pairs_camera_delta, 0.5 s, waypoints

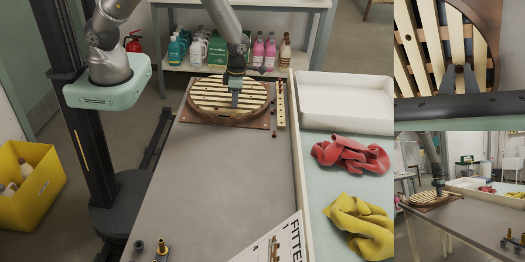R 139 -105 1167, 2 78 62, -17 61 -77, 13. Base. Camera 703, -2 -78 -62

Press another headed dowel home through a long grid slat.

position x=+1 y=-3 z=-2 rotation rx=-0.1 ry=-0.1 rz=+0.1 grip=+15
